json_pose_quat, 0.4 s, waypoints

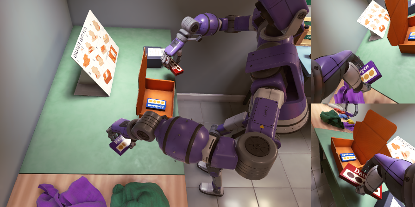R 442 -92 938, -6 7 -100, 59 81 2, 45, tips 15 14 124, 21 74 125, 4 74 125, -12 74 122. L 456 464 1009, 5 9 -99, -94 34 -2, 53, tips 15 -11 124, 21 -79 125, 4 -80 125, -13 -79 121. Base. Camera 228 864 1773, 18 -61 -77, -93 -35 6
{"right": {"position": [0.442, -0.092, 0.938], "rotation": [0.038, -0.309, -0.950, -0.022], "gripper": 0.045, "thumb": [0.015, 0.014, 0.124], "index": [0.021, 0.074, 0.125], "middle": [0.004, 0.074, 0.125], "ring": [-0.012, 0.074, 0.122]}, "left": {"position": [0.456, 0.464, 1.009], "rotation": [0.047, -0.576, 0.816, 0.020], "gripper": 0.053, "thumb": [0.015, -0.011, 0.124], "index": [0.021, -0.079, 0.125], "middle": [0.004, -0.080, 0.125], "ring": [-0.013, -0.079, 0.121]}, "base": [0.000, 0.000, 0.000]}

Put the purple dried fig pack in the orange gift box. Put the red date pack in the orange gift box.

{"right": {"position": [0.443, -0.093, 0.938], "rotation": [0.038, -0.309, -0.950, -0.023], "gripper": 0.030, "thumb": [0.015, 0.029, 0.123], "index": [0.021, 0.066, 0.124], "middle": [0.004, 0.069, 0.124], "ring": [-0.012, 0.072, 0.122]}, "left": {"position": [0.456, 0.463, 1.009], "rotation": [0.048, -0.576, 0.816, 0.024], "gripper": 0.038, "thumb": [0.015, -0.027, 0.122], "index": [0.021, -0.070, 0.124], "middle": [0.004, -0.076, 0.124], "ring": [-0.012, -0.077, 0.121]}, "base": [-0.065, -0.040, 0.200]}
